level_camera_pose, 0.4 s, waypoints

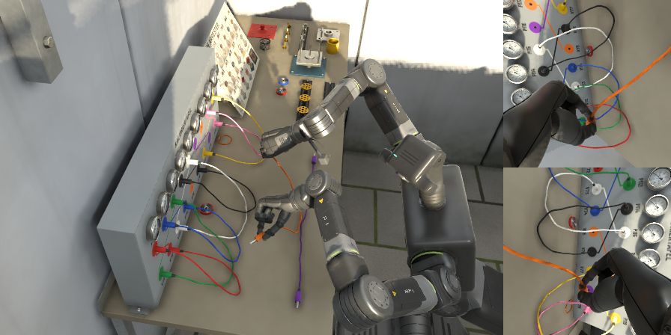R 49 1032 1100, -29 74 60, -86 7 -50, 3, tips 13 34 125, 17 58 126, 6 45 63, -10 43 56, -22 42 51. L 29 1032 781, -47 72 -51, 61 -16 -78, 3, tips 13 -34 124, 16 -58 125, 7 -45 63, -10 -43 56, -22 -42 51. Base. Camera 1182, 0 71 71, 100 0 0
R512758525471574560414507450003t500500500i500500500m500500500r500500500l500500500 L507758445453572449561484422003t500500500i500500500m500500500r500500500l500500500 B500500500

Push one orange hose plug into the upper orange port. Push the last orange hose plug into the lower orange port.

R513758526471575560414506450000t502514496i502486495r500499500 L508758446453572449561484422000t502486496i502514495l501500500 B498498500
